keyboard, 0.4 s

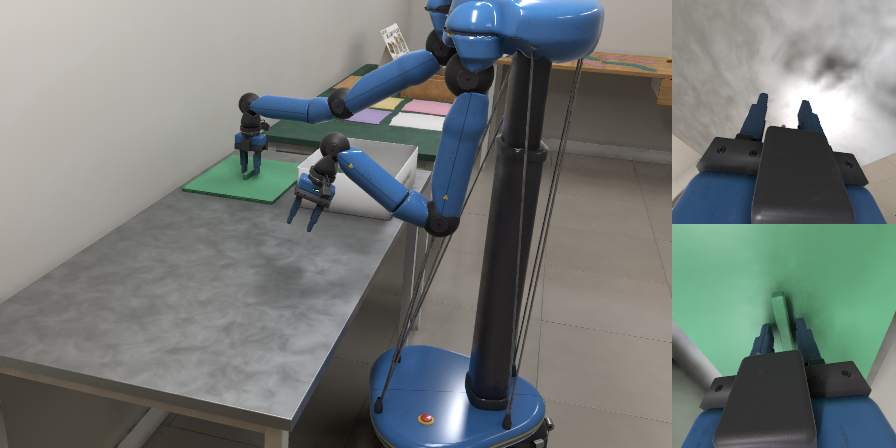R -257 778 2322, 0 100 0, -96 0 29, 34. L -65 726 1753, -37 93 0, 93 37 0, 45. Base. Camera 1612, 2 38 92, 100 -4 0

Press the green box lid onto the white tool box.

R> f3
